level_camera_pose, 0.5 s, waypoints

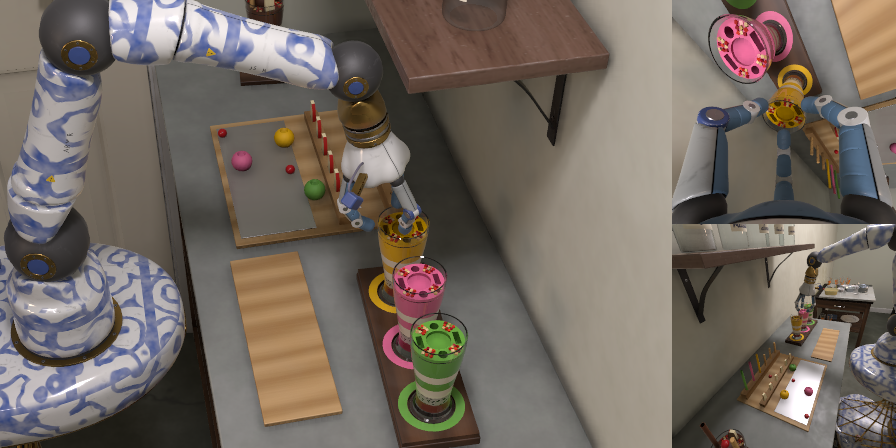R 78 1005 1139, 22 98 4, -63 11 77, 44, tips 0 -29 147, 27 15 147, -26 15 147. Base. Camera 2053, 0 67 74, 100 0 0
R520751535522598504437511577044t500500500i500500500m500500500 B500500500

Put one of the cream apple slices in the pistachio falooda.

R509760566518598504407516533015t500515500i486492500m514492500
